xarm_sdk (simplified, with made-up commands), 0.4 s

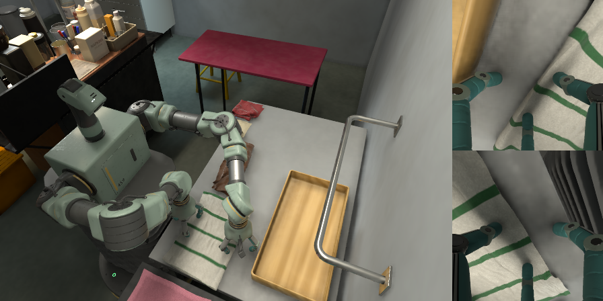R 340 -24 800, 0 0 -100, -49 87 0, 79, tips 0 -48 147, 41 24 147, -41 23 147. L 547 -25 802, 0 0 -100, -51 -86 0, 79, tips 0 47 147, 41 -24 146, -41 -23 146. Base. Camera 735 -446 1769, -31 61 -73, 91 41 -4
right.set_servo_cartesian([340.4, -23.9, 800.1, 179.9, 0.0, -150.8])
right.set_gripper_position(471)
right.move_thumb(0.0, -47.9, 146.6)
right.move_index(40.9, 23.5, 146.9)
right.move_middle(-40.8, 23.4, 146.7)
left.set_servo_cartesian([546.8, -25.4, 801.6, 179.9, 0.2, -30.7])
left.set_gripper_position(471)
left.move_thumb(0.0, 47.3, 146.5)
left.move_index(41.3, -23.7, 146.1)
left.move_middle(-40.9, -23.4, 146.2)
base.move(0.0, 0.0, 0.0)

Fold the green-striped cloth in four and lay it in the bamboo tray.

right.set_servo_cartesian([340.2, -23.9, 796.9, 179.9, 0.0, -150.8])
right.set_gripper_position(475)
right.move_thumb(0.0, -48.1, 146.7)
right.move_index(40.6, 23.2, 147.0)
right.move_middle(-41.2, 23.5, 146.7)
left.set_servo_cartesian([546.8, -25.5, 797.2, 179.8, 0.2, -30.7])
left.set_gripper_position(474)
left.move_thumb(0.0, 47.5, 146.5)
left.move_index(41.3, -23.5, 146.1)
left.move_middle(-41.0, -23.7, 146.2)
base.move(-0.1, 0.0, 0.0)
